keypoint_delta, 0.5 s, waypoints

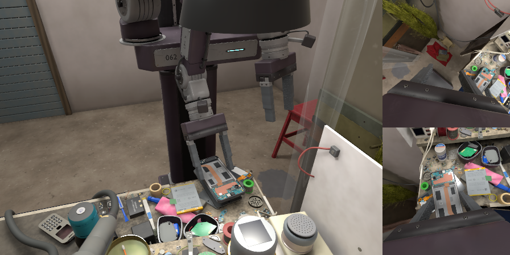R 47 462 514, 22 85 -47, -93 3 -38, 77. L 226 335 600, 17 97 -18, -75 0 -66, 78. Camera 504, -2 53 85, 100 4 0

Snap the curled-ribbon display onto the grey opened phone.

R496499492491500497511499505 L500500500
